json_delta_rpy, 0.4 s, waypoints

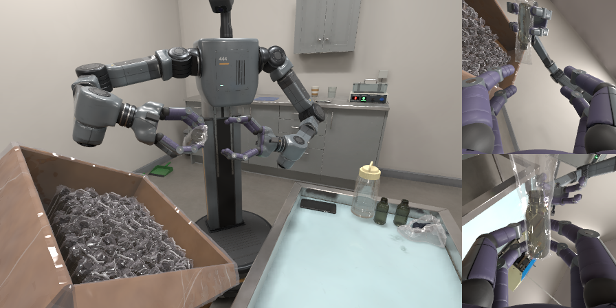R 579 -268 418, -3 90 -42, -49 36 80, 28, tips 22 -26 176, 22 22 175, -22 22 175, -22 -25 175. L 465 -137 374, -9 -96 26, -38 27 89, 90, tips 22 54 176, 22 -55 176, -22 -55 176, -22 55 176. Camera 1244 -386 619, -89 29 -36, 32 95 -3

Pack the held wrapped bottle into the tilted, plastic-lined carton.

{"right": {"position": {"x": 24.1, "y": -3.1, "z": -20.1}, "rotation": {"roll": -13.3, "pitch": -2.9, "yaw": 11.3}, "grip": 0.09, "thumb": {"thumb_x": 0.1, "thumb_y": 8.9, "thumb_z": -2.9}, "index": {"index_x": 0.0, "index_y": -14.3, "index_z": -4.8}, "middle": {"middle_x": 0.0, "middle_y": -14.2, "middle_z": -4.8}, "ring": {"ring_x": 0.0, "ring_y": 13.6, "ring_z": -4.9}}, "left": {"position": {"x": 2.1, "y": 11.8, "z": -3.1}, "rotation": {"roll": -0.2, "pitch": 0.0, "yaw": -0.2}, "thumb": {"thumb_x": 0.1, "thumb_y": 0.7, "thumb_z": -0.3}, "middle": {"middle_x": 0.0, "middle_y": 0.2, "middle_z": 0.0}, "ring": {"ring_x": 0.0, "ring_y": -0.4, "ring_z": 0.0}}}
